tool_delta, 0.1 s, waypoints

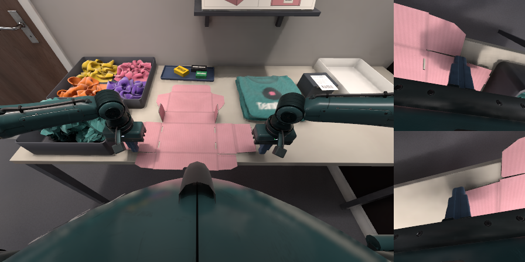R 232 487 294, -1 100 2, -100 -1 2, 0. L -221 486 302, 0 100 0, -100 0 0, 0. Base. Head 0 52. Camera 532, 0 79 62, 100 0 0

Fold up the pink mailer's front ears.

R531525504499500499500 L530475504501500499500 B500501500 E505498
